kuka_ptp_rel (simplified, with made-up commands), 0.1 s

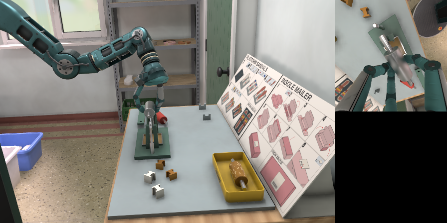R joints -3 36 78 -34 -91 -127, 602 -32 1051, 1 0 -100, -54 84 -1, 20, tips 0 -5 152, 37 22 152, -5 3 153. Torso joints 828. Base. Camera 656 -984 1413, -1 93 -37, 100 0 -4

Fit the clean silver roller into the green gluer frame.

PTP_REL {A1 0.13, A2 -0.17, A3 -0.22, A4 0.17, A5 0.34, A6 0.13}
GRIP(21.8)
